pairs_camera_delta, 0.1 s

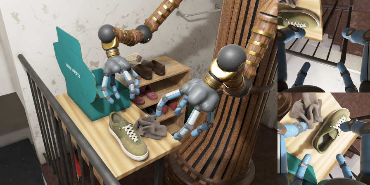R -64 13 1138, 26 96 12, -82 28 -50, 114, tips 0 -67 179, 67 0 179, 0 67 179, -67 0 179. L 137 105 882, -50 74 46, 86 50 13, 125, tips 0 72 179, 72 0 179, 0 -72 179, -72 0 179. Base. Camera 777, 1 -86 -51

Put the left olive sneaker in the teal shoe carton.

R: position x=+13 y=+23 z=-19 rotation rx=-0.1 ry=+0.0 rz=+0.1 thumb thumb_x=+0 thumb_y=+0 thumb_z=+0 index index_x=+0 index_y=+0 index_z=+0 middle middle_x=+0 middle_y=+0 middle_z=+0 ring ring_x=+0 ring_y=+0 ring_z=+0 | L: position x=+2 y=+0 z=-2 rotation rx=+0.2 ry=-0.3 rz=+0.6 grip=+1 thumb thumb_x=+0 thumb_y=+0 thumb_z=+0 index index_x=+0 index_y=+0 index_z=+0 middle middle_x=+0 middle_y=+0 middle_z=+0 ring ring_x=+0 ring_y=+0 ring_z=+0 | base forward=+0 left=+0 turn_left=+0.0
